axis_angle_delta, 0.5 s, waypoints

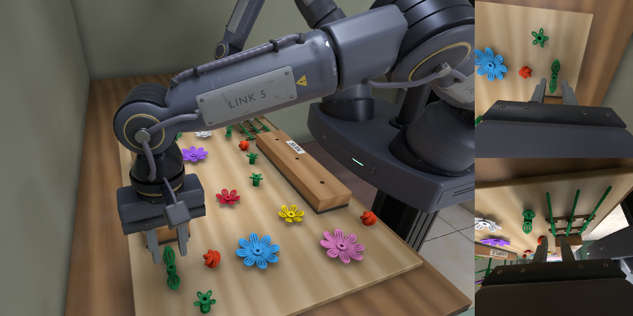R 349 -241 63, 0 71 -71, -100 0 0, 24. L 656 182 66, 0 0 -100, 100 0 0, 30. Base. Camera 681 511 432, -32 -79 -53, -93 37 2

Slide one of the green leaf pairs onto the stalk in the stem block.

right position: -0.1 0.7 -2.3
left position: 0.0 0.0 -0.1
base: 0.0 0.0 0.0
